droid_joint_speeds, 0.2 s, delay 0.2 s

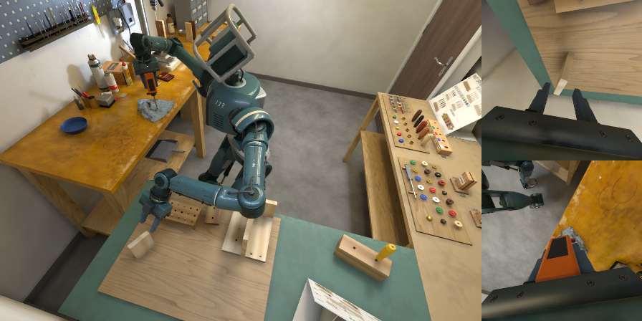R joints 120 72 -86 118 -65 114 -38, 330 -319 341, -1 -1 -100, 100 0 -1, 42. L joints 87 63 -93 112 -124 74 -97, 525 318 159, 51 16 -84, -45 89 -10, 44. Torso joints 389. Base. Camera 446 820 978, -34 -58 -74, -89 45 5

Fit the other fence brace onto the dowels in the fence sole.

[0.00, 0.00, 0.00, 0.00, 0.00, 0.00, 0.00, 0.71, -0.04, -0.03, -0.05, 0.03, -0.16, 0.01, 0.02, 0.60, 0.000, 0.000, 0.000, 0.00]
